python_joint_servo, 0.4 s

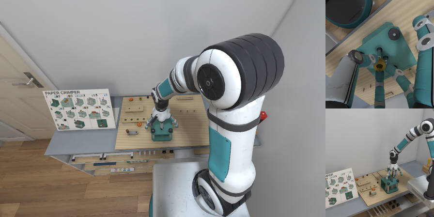R joints -25 17 128 0 36 25, 427 172 203, 0 0 -100, 100 0 0, 19, tips 0 -17 146, 89 -29 145, 11 14 146, -11 14 146, -89 -29 145. Torso joints 768. Base. Camera 15 184 905, 59 -3 -81, -5 -100 0
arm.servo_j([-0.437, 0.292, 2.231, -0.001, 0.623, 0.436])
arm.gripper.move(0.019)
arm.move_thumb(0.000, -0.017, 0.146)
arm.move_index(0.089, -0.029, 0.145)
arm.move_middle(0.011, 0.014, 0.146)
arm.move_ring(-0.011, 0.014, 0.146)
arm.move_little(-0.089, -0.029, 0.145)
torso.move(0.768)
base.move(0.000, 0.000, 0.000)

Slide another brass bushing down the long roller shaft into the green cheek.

arm.servo_j([-0.441, 0.300, 2.240, -0.014, 0.596, 0.451])
arm.gripper.move(0.004)
arm.move_thumb(0.000, -0.009, 0.142)
arm.move_index(0.090, -0.029, 0.145)
arm.move_middle(0.006, 0.007, 0.142)
arm.move_ring(-0.006, 0.008, 0.143)
arm.move_little(-0.089, -0.029, 0.146)
